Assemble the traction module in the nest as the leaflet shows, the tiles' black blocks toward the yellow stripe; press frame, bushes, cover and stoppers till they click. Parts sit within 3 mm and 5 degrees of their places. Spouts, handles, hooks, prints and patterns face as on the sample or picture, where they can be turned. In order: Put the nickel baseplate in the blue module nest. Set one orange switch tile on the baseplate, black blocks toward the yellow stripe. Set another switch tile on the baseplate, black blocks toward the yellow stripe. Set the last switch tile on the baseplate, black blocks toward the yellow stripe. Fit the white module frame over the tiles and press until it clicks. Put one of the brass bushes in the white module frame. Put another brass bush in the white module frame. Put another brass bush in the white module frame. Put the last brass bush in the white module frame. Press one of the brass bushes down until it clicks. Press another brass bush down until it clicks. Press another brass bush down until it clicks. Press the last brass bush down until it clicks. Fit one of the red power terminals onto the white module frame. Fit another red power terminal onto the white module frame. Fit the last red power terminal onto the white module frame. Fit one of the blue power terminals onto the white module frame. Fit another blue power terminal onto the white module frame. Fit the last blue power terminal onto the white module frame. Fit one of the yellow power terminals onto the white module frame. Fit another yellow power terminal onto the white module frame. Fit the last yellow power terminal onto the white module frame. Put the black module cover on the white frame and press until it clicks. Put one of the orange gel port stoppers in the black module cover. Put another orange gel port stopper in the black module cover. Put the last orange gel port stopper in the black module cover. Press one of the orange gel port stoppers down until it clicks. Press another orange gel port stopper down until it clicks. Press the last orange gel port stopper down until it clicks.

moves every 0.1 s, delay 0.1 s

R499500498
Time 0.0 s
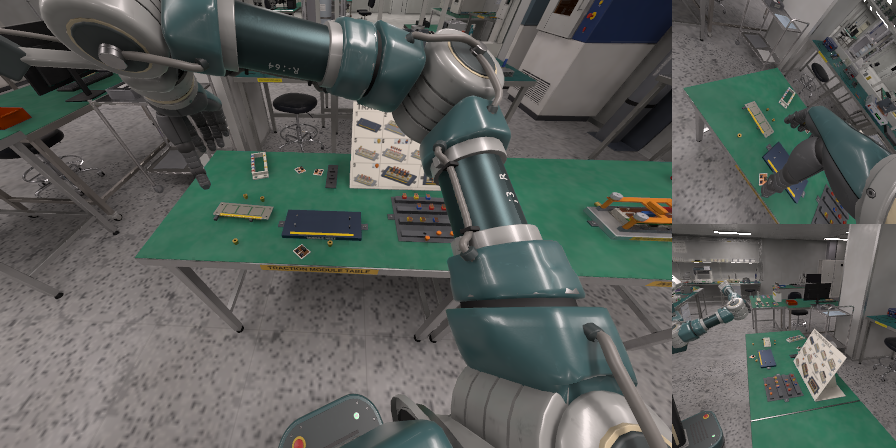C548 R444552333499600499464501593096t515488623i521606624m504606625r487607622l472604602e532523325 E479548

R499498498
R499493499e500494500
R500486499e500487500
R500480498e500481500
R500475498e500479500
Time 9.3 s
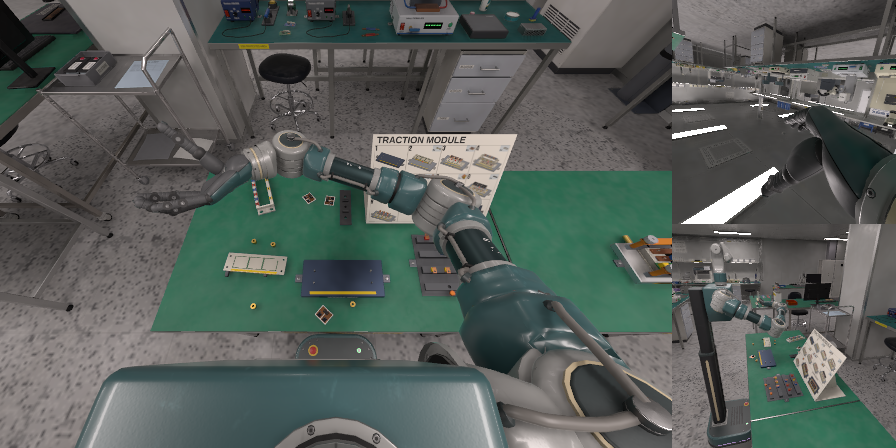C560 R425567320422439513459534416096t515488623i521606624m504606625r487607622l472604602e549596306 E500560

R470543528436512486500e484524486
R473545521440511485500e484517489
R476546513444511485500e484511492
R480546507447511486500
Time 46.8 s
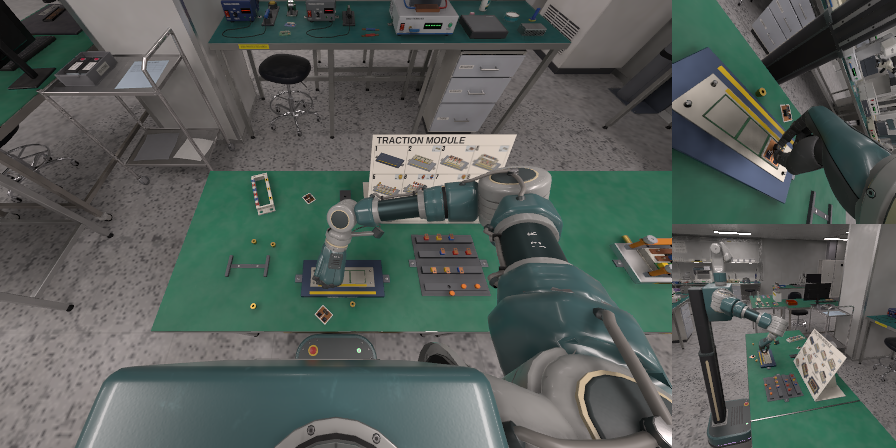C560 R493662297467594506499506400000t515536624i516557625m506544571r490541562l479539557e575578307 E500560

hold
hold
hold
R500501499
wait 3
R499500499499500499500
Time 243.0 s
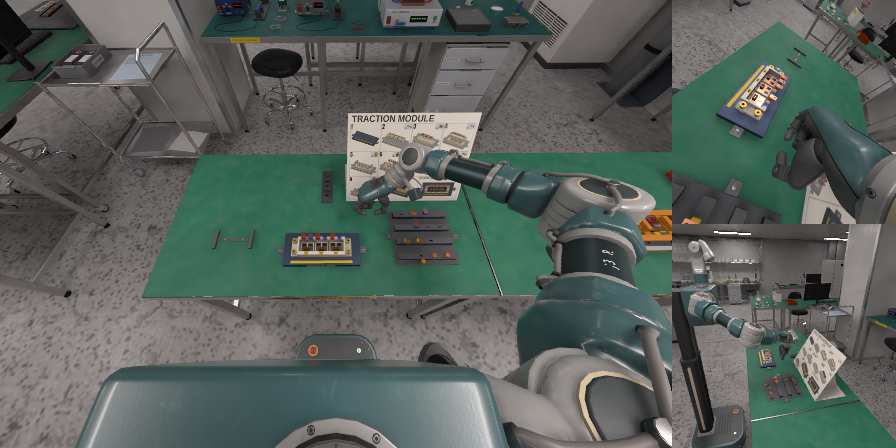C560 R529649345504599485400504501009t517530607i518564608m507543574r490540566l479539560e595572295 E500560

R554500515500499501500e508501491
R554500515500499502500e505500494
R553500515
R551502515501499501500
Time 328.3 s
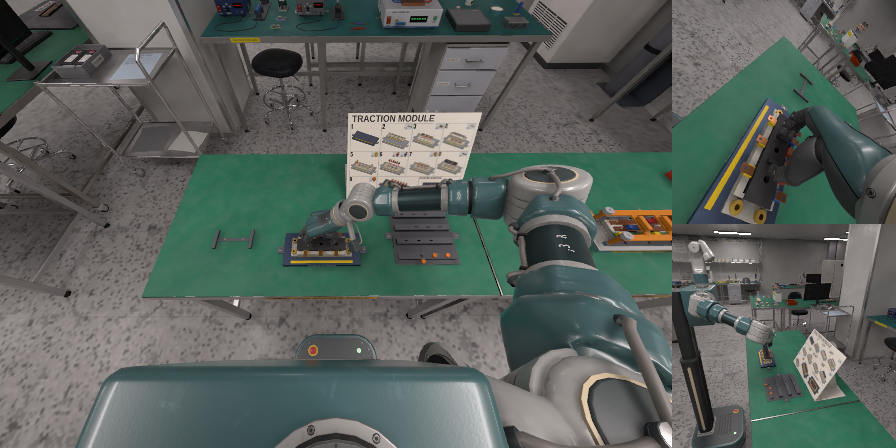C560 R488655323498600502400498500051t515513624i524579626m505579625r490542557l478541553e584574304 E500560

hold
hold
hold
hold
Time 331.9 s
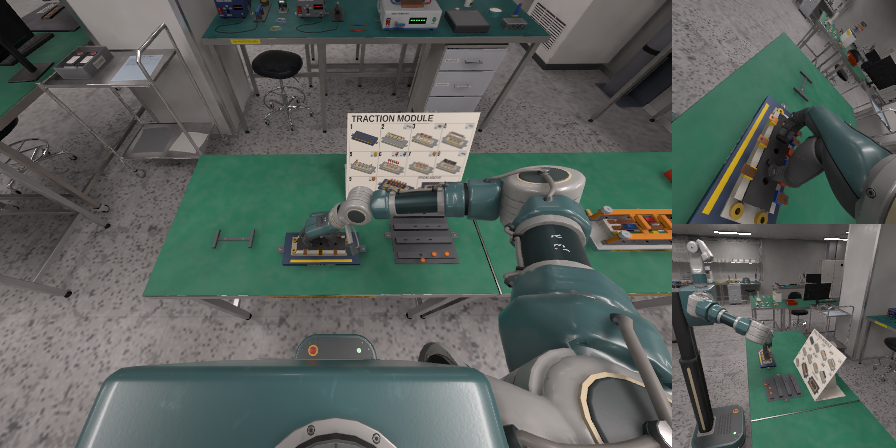C560 R487657325498600506400498501048t515513624i524575625m507576625r490543556l478542551e582575305 E500560

R501503498
R501498498
hold
R500498498
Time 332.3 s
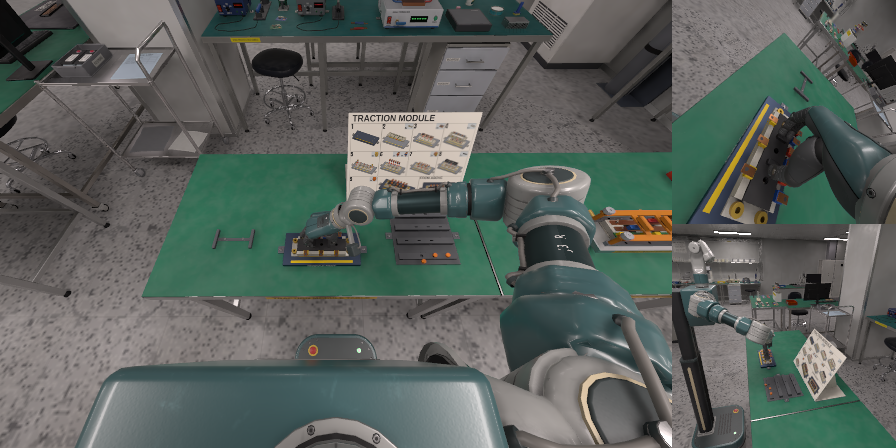C560 R487656323498600505400498501048t515513624i524576625m507576625r490543556l478542551e584575303 E500560

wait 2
Rt503536491i498483496m499484495
Rt501513499i499494499m500494499
Rt500499500i500501500m500501500
Rt500499500i500501500
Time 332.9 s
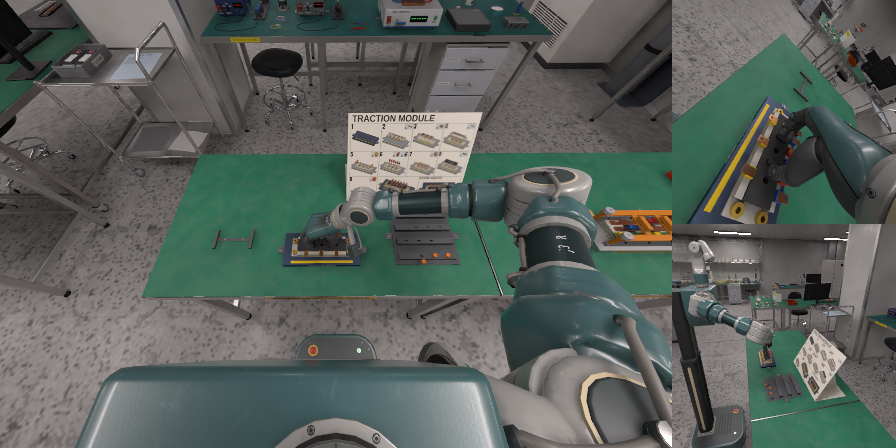C560 R487656323498600506400498500051t515512624i524577625m507577626r490543556l478542551e584575303 E500560

Rt500499500i500502500m500501500
Rt500499500i500502500m500502500
Rt500495500i500505500m500505500r500499501l500499501
Rt500494500i500508500m500509500r500500503l500500503
Rt500497500i500506500m500506500r500498506l500499504
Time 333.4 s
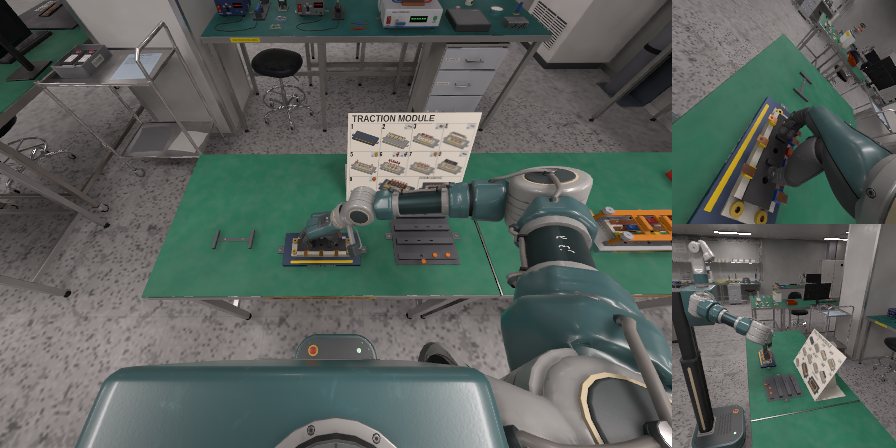C560 R487656323498600506400498500057t515509624i524581626m507581626r490543556l478542551e584575303 E500560

Rr500499503l501498506
Rt500501500r500497504l501498504
Rt500501500r500498504l500500502
Rt500501500l500500502
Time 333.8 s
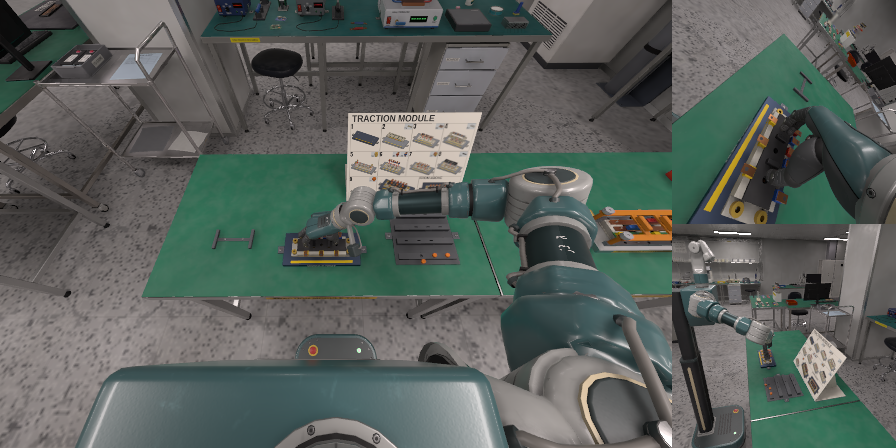C560 R487656323498600506400498500066t515506624i524586626m507587626r490540562l478540558e584575303 E500560

Rt500501500
Rr500501501
R499499499r500501501l501499501
R499494499
R499488499
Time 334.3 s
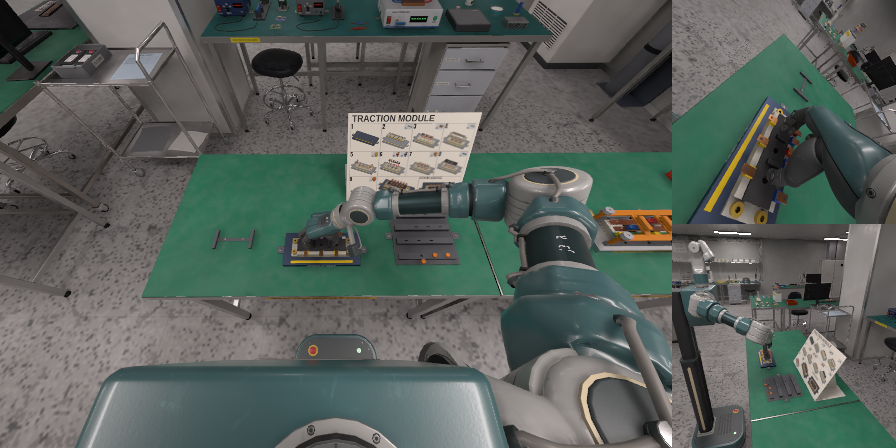C560 R487656323498600506400498500065t515507624i524586626m507587626r490540566l479539560e584574303 E500560

R499485499
R499485499
R499490499
hold
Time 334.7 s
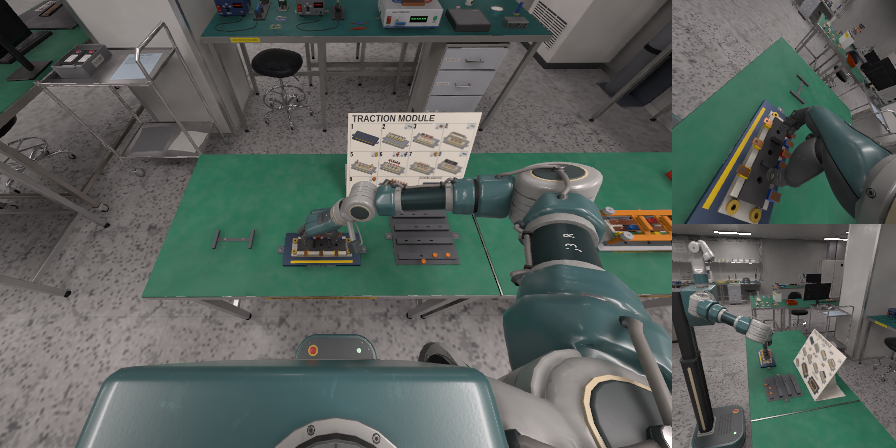C560 R487651323498600506400498500065t515507624i524586626m507587626r490540566l479539560e585572303 E500560

hold
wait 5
Ri499501500m499499499
Rt500496501i498506501m499488496
Rt500489500i495513500m498467479
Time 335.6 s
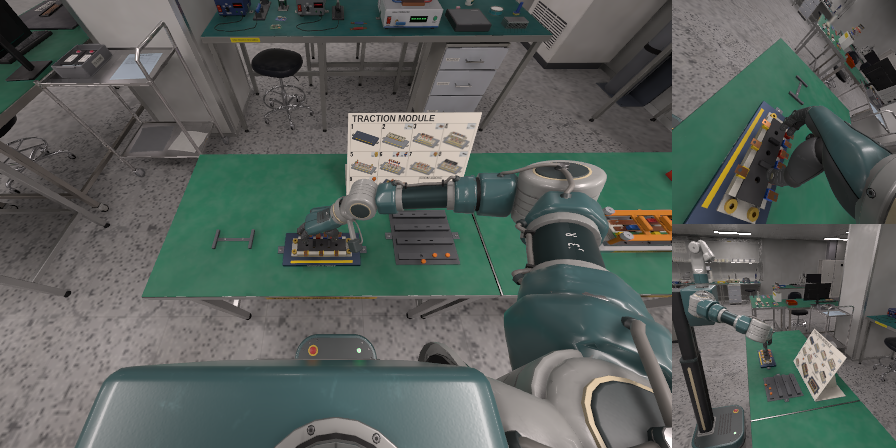C560 R487650323498600506400498500065t515506625i523589626m506582624r490540566l479539560e585572303 E500560

Rt500484499i494515498m500462462
Rt500486498i494511497m501474461
Ri496506498
Rm500497490
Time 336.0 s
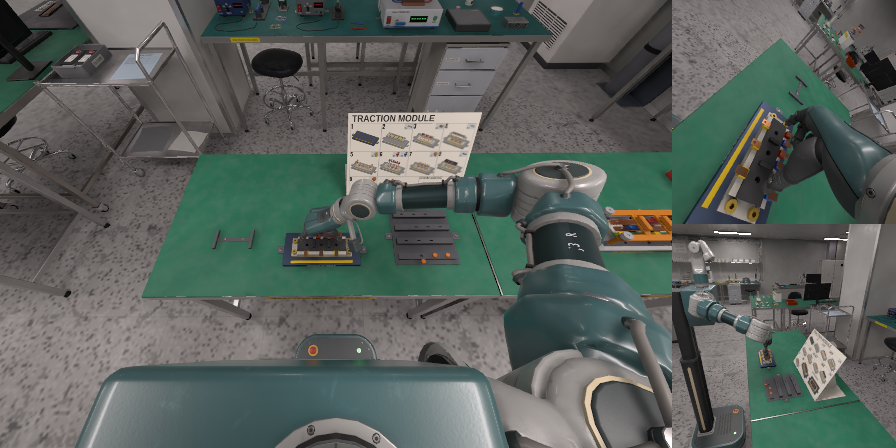C560 R487650323498600506400498500071t515489623i516605624m506544581r490540566l479539560e585572303 E500560

Rm500499494
Rm500501495
Ri500498501
R504500498t500505501i500487502
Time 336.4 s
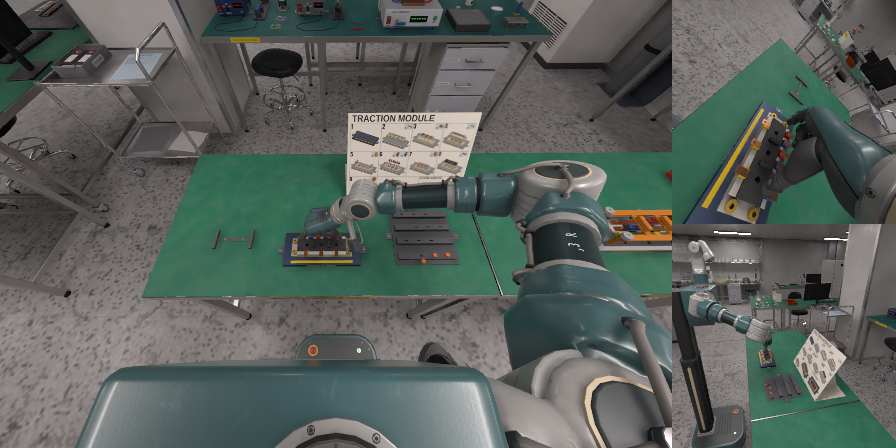C560 R487650323498600506400498500072t515488623i515606623m506544575r490540566l479539560e585572303 E500560

R512500497t500511501i500482498
R526500496498500499500t500512501
R539499495497500499500t500510499i500490489e527489482
R549499494496500499500t500510493i501489485
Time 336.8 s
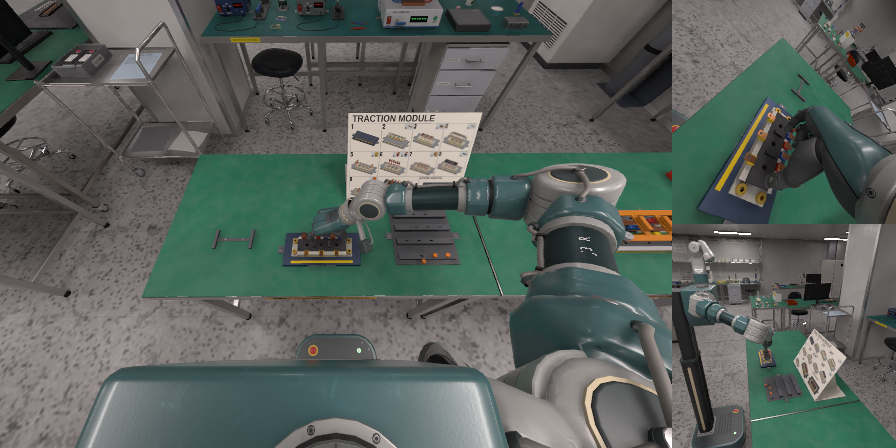C560 R495650322499600504400499500051t515500624i515587622m506544574r490540566l479539560e590571301 E500560

R553499493496500499500t500512486i501490488
R554499493496500499500t500511484i501491494
R554499494496499499500t501510489i501491499
R554499494496499498500t501511495i501490500e526491468
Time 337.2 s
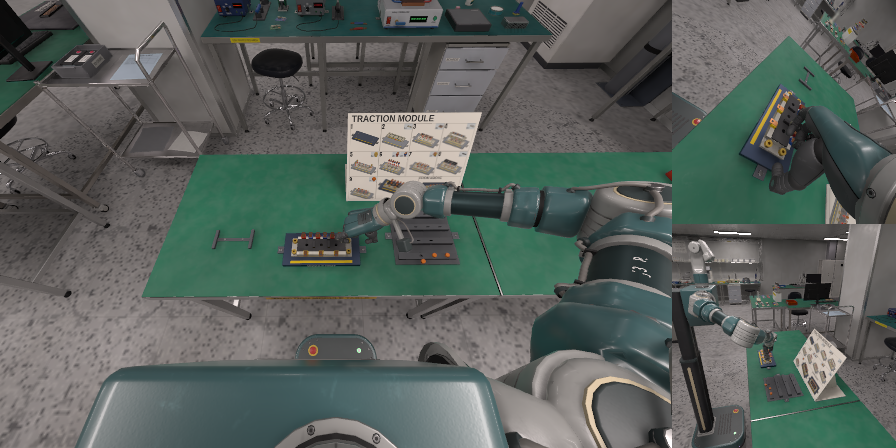C560 R517649320499600499400499500028t516515609i516573608m506544574r490540566l479539560e603567289 E500560

R554499493496499498500t502510499i501495500
R554498494496500498500t501510500i500496500
R554499493496500499500t500504500i500499499
R553500494496500499500t499501498i501492497m500500499r500500499l500500499
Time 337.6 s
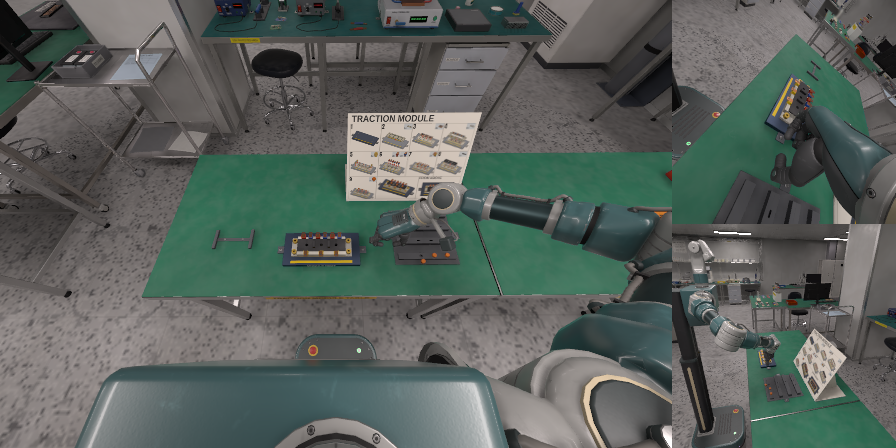C560 R539649318501600494400501500012t517528607i517565608m506544574r490540566l479539560e613564275 E500560

R551503494496499498500t500497500i500499500m500500501r500500501
R546507495496499498500t501502500i500500501m500500501r500500501e507495485
R540513495t501507498i501495498m500500499r500500499l500500499
R529520496498500499500t500502500i500501500m501500500r499500500l500500501
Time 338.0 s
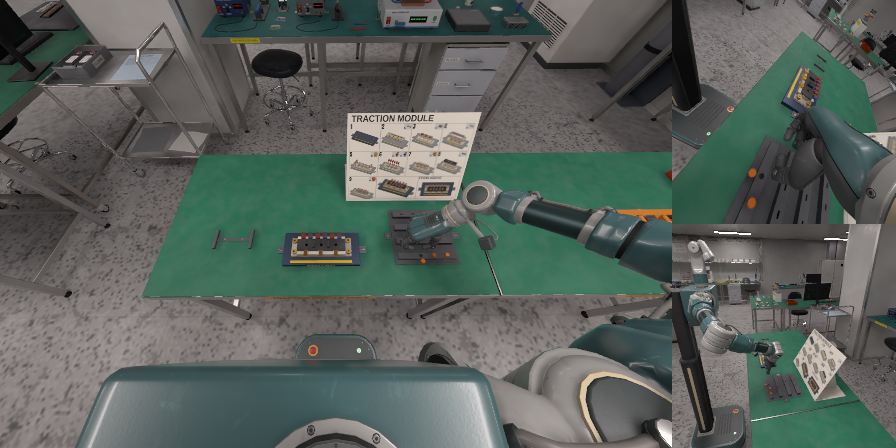C560 R560651315502599489400502499010t517528606i518563608m506544574r490540566l479539559e618562266 E500560

R517525497t500500501m500500501r500500501l500500501
R506526498i499503501m500500501r500500501
R501523499
R499515499
